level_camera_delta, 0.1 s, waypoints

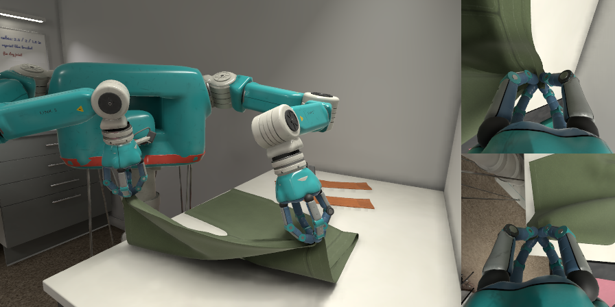R -228 228 622, 3 98 21, 22 19 -95, 3, tips 0 -9 120, 8 0 119, 0 7 119, -11 0 119. L 158 257 482, 34 91 -24, 93 -29 24, 6, tips 0 11 120, 8 0 118, 0 -9 119, -8 0 119. Base. Camera 1177, 0 21 98, 100 -2 0

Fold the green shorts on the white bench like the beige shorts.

R492500497500501500497t500518488i474500478m500474479r528500479 L487500485500499499494t500482487i475500481m500527478r526500478 B499498520
